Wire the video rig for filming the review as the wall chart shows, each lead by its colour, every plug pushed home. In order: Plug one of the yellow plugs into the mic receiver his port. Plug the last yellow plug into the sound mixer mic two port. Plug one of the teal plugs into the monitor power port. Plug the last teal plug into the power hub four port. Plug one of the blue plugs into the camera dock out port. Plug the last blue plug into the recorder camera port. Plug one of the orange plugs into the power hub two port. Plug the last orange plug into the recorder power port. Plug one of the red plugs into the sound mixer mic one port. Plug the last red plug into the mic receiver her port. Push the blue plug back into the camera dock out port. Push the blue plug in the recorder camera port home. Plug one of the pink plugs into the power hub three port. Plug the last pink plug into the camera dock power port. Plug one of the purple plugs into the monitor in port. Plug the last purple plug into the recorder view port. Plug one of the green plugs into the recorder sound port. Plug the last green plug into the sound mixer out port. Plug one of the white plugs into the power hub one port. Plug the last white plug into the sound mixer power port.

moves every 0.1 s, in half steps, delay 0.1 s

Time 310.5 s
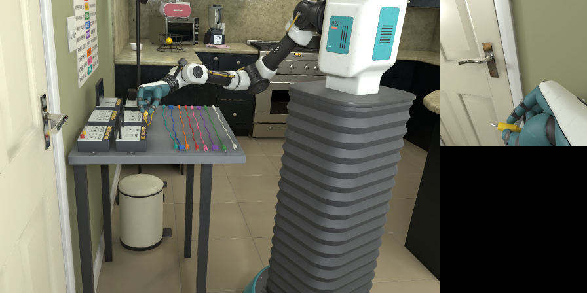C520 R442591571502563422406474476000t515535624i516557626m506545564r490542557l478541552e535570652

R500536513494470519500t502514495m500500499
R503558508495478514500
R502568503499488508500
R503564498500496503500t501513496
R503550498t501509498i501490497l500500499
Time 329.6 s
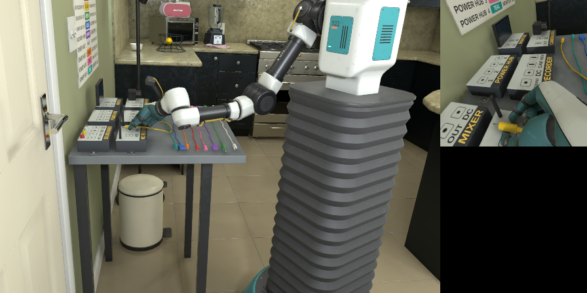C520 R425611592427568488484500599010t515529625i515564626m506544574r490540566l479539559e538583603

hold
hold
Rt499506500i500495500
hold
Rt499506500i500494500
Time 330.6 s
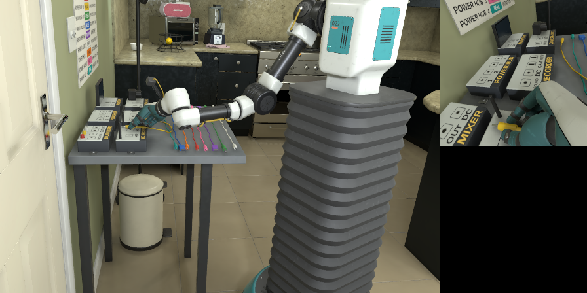C520 R425611592427567488484500599001t516535625i516559627m506544574r490540566l479539559e538583603

Rt501513496i502487496l501500497
Rt501514496i502486496m500500497r500500497
R502500499t501515495i503485495m500500497r500500497l501501497
R502496499m500500497r500500497
R502492499
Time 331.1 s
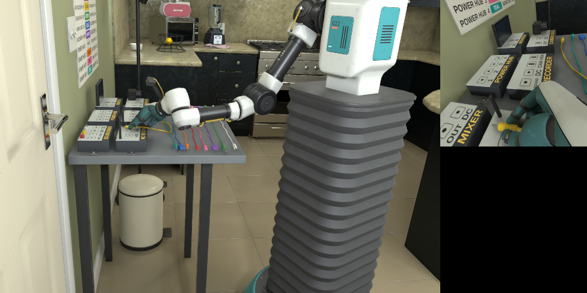C520 R425611592427567488484500599000t516536625i517557626m506544570r490540562l479539555e538583603

R502488499t501514496i501487495m500500497r500500497l500500498
R502482499t501509497i500491497m500500497l500500498
R504478499t501508498i500493498m500500497r500501498l500501498
R504478499
Rr499502500l500501500
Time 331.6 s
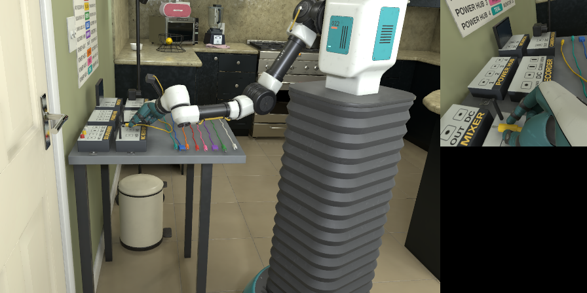C520 R425608592427568488484500599000t514535625i517557626m506544565r490541558l479540552e538583603

hold
hold
R503478498501492502500
R506460495502482503500
R509442496503474508500
R511438494503468508500
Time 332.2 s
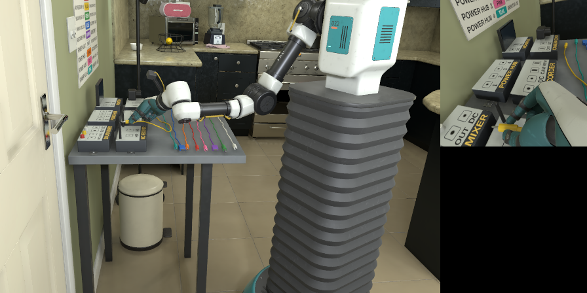C520 R425604592428567485479499598000t514535625i517557626m506544565r490542558l479541552e539583605

R511438492504464509500
R513446490504462509500
R514458489504460509500m500500501l500500501
R515470486503460510500
R516482485503460510500
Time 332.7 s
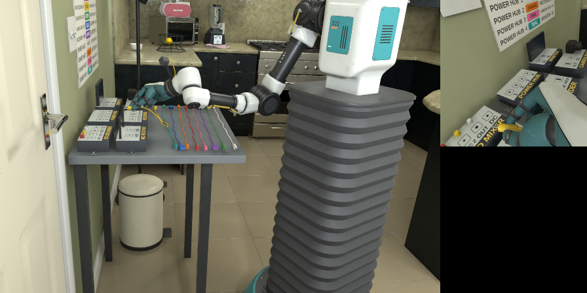C520 R428591589431563465451494587000t514535625i517557626m506544565r490542558l479541553e544586616

R516492485504460509500
R516496485504460509500
R514498485503460510500t502509497i501490496
R514498485503460510500t502508498i501492497m500500499l500500499
R514498485504460509500t502509497i501492497
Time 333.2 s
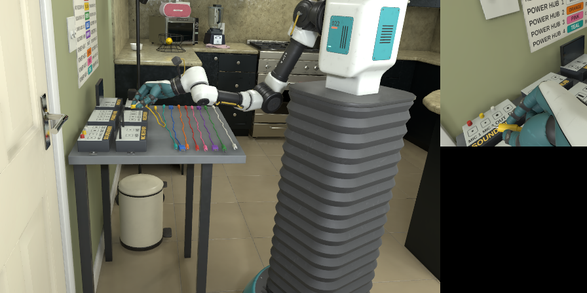C520 R432590585441559445425486565000t514535625i517557626m506544566r490542559l478541553e548587629

R514498482504460509500i501493498
R514498482504460509500l501500500
R514498482503458510500t501510497i501490497r500500499
R514498485503460510500t501511497i501488496m500501499l501501499
R512496483504460509500t502512496i502487495r500501498l500501499
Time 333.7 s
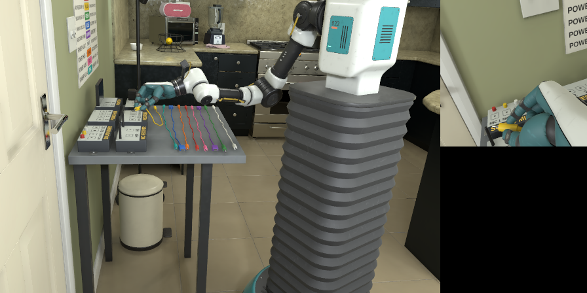C520 R435590580458557430409477536000t514536625i516557626m506544565r490542558l478541553e548583641

R514496482504460509500t502514496i502486495m500501498
R513496480504460509500t502516495i502486495
R512500483504460509500r500500499
R511498482504460509500t502515495l500500499
R512500483504460509500
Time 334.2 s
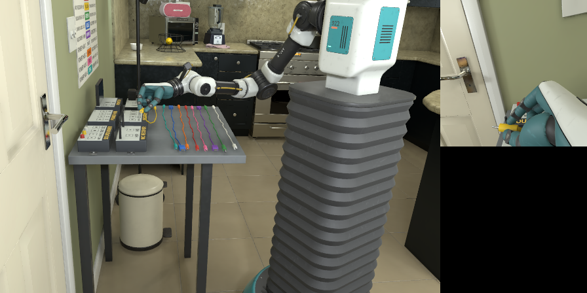C520 R439590575479557421405469503000t514536625i516557626m506545563r490543557l478542551e544578649

R512512483506462508500
R512526483505464506500
R511546484504472505500
R507564490501482504500
R507570492t502514496
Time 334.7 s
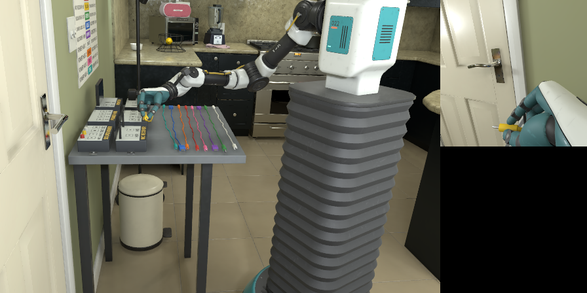C520 R442596572499559419411463474000t514536625i516557626m506545563r490543556l478542551e536571652

R505560496501496502500t502513496i502487496
R503534498t502512496i502489496
R502514499t502508498i501492498l501500501
Rm500499501r500500501
Rm500499502r500499502l501499502
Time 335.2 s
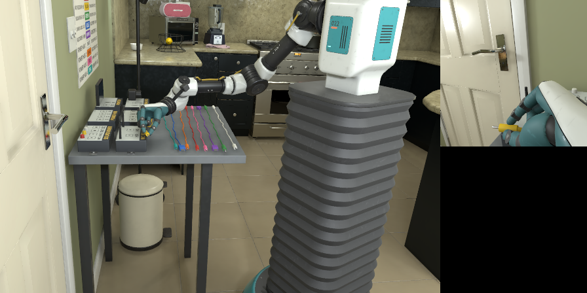C520 R442608571502559420412462470000t514536625i516557626m506545563r490543556l478542551e535574647

Rt502509498
Rm500500502
R502500499500498500500
R499504498499496498500
R498506497499496498500
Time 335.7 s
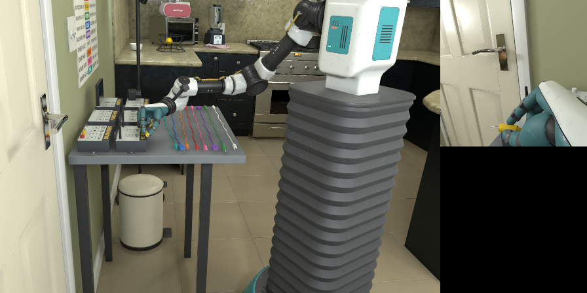C520 R442608571502560420412462470000t514536625i516557627m506544566r490542558l479541553e535574647

R496506495499496498500
R500506497500496500500
R500504497
hold
hold
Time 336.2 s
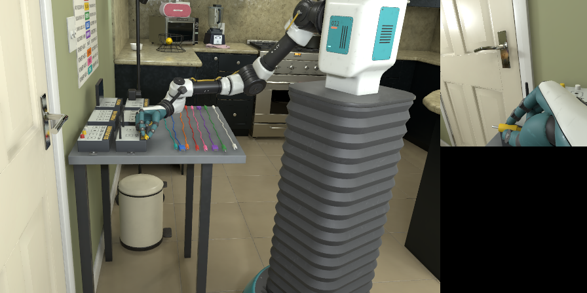C520 R441611570505559419413463467000t514536625i516557627m506544566r490542558l479541553e533574644

hold
Rm500500501r500500501l500500501
Rt501504498i501496498m500500502r500500503l501499502
Rt501499499i500502499m500499507r500499504l501499505
Rt501498499i500503499l500500504
Rt500498499i499503499m500500505r500500502l500500503
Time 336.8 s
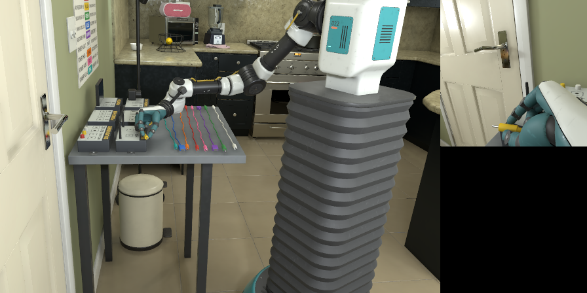C520 R441611570505559419413463467002t515534625i516559626m506543571r490541562l479540556e533574644

Rt500498500i499503500r500500502l500500502
Rt500499500i500501500m500500501r500500502
Rr500500502
Rl500499501
R502498499r500499501
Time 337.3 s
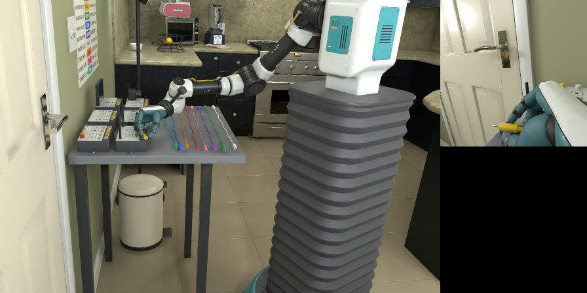C520 R441611570505559419413463467005t515533624i516561625m506544574r490541565l479540559e533574644

R502500499r500499501
R500502497
hold
hold
hold
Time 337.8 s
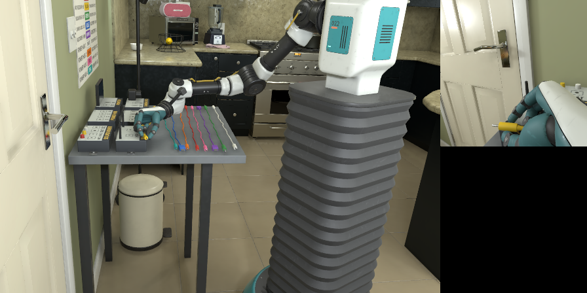C520 R441612570505559419413463467005t515533624i516561625m506544574r490540566l479539559e532574643

hold
R502500499t500504500i500496500
R500502497i499500500
Rt500504500i500501500
Rt500505499i501493498
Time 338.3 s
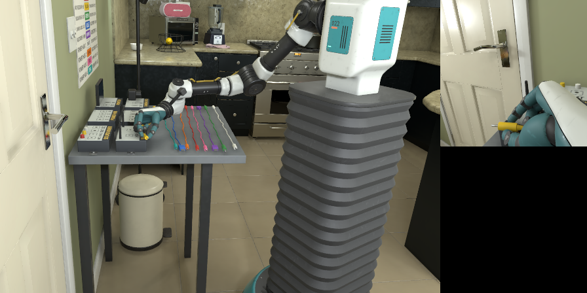C520 R441612570505559420413462467002t515535624i515561626m506544574r490540566l479539559e532574643

Rt501514495i503483494m500500497r500500498l500501498
Rt503523490i505474489r500500497
R502496499t503525489i505474488m500500497r500500497l501501497
R502494499m500500497r500500497
R502492499m500500497r500500497l500500498
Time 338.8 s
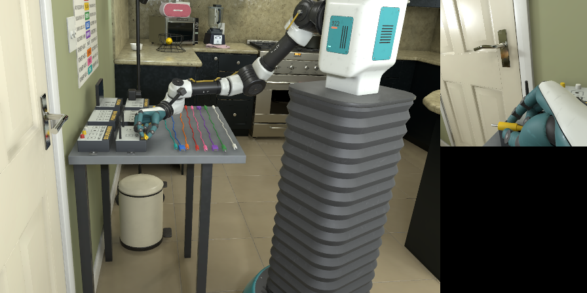C520 R441612570505559420413463467000t515536624i516557625m507544571r490540563l479540556e532574643

R502488499m500500497r500500497l500500498
Rt503525489m500500497r500500497l500500498
Rt502518493i504481493m500500497r500501497l500501498
R503496498t501511496i502488496m500500497l500501498
Rm500500497r500501498l500501498
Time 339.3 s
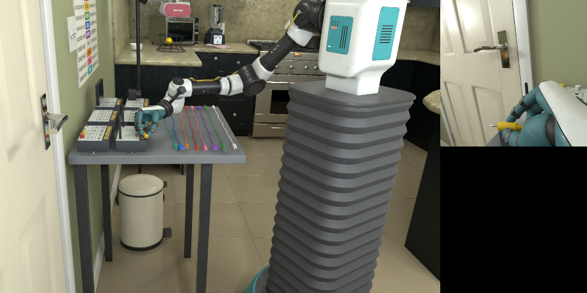C520 R441611570505559420413463467000t515537624i520558626m507544566r490541558l479541553e532574644

hold
Rm500501498r500501499l500501499
hold
hold
R503480500504502502500r499501499
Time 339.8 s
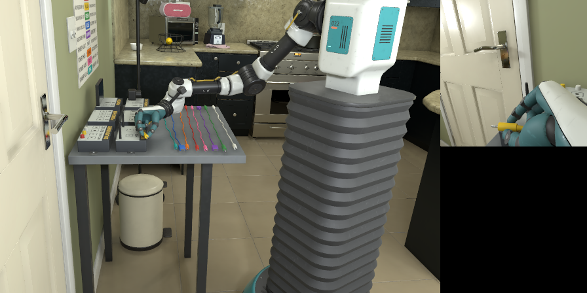C520 R441611570505559419413463467001t515536624i516558625m507545563r490542557l478542551e532574644

R504462502510502503500
R502442503518504504500
R500432503524506505500
R498424504530508507500
R495424504536510511500
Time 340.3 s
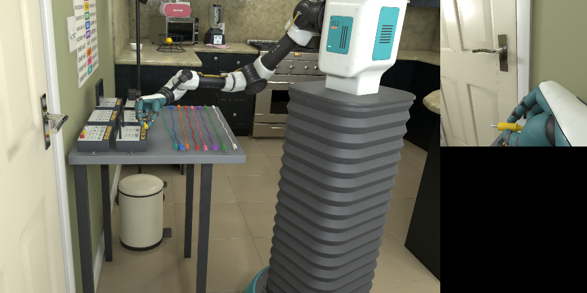C520 R440599572500571430413465465001t515536624i516558625m507545563r490542556l478542551e534573648

R492438506538510511500t502515495i503485494
R490456507537512509500t502518494i503482493
R487474510539512508500t501516495i502484494
R487486510540512510500t502518494i503483493
R487494510540510510500t503520493i504480492
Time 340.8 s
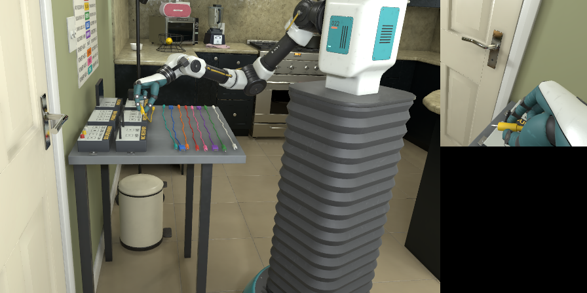C520 R437590575489588454412470463000t515536624i516557625m507545563r490542556l478542551e533574645

R489494508540510510500t503523491i504477490
R489494508540510510500t503525490i501475488
R489494508540510510500t506526489i499475488
R487496510540510510500t509526489
R487496510540510510500i504475488
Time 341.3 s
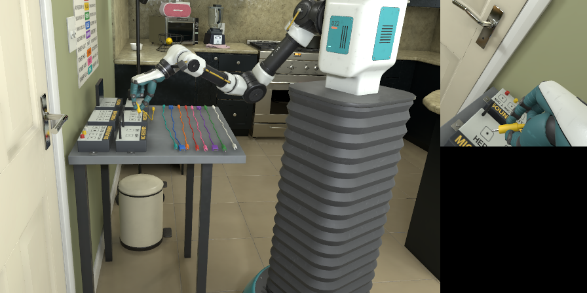C520 R434590579479597486411475461000t511536624i516556625m507545563r490542556l478542551e532578630

R489496508540510510500
R489498508540510510500
R489498508540510510500
R487498510538510511500
R487496510538510511500
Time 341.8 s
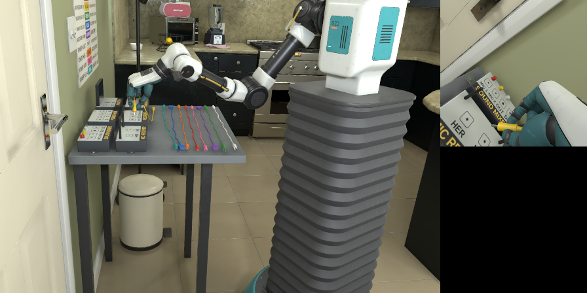C520 R430590583471594521410481461000t515536624i516556625m507545562r490542556l478542551e532580614

R488498511540510510500
R487500510540512510500
R487508510537510509500
R490530507530508507500
R495554506522506506500
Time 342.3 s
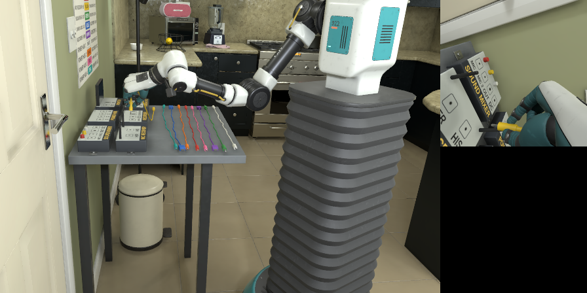C520 R426591586468579552408486464000t515536624i516556625m507545562r490542556l478542551e532579602

R500562503
R502550503504500502500
R503526500501500502500
hold
hold
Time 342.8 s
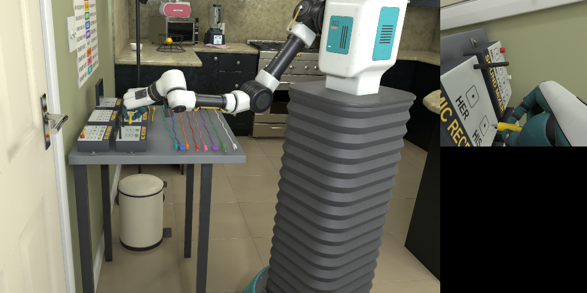C520 R425602587468574558407487465000t515536624i516556625m507545562r490542556l478542551e534580600

hold
R503496500
hold
hold
R502498499502498499500
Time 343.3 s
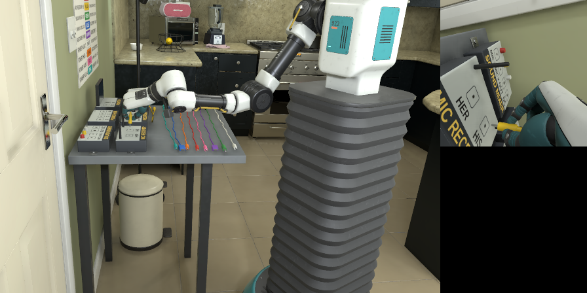C520 R425602587468575558407487465000t515536624i516556625m507545562r490542556l478542551e534580600

hold
R502500499502496499500
R503500500503496500500
R503500500504496499500
R503498500
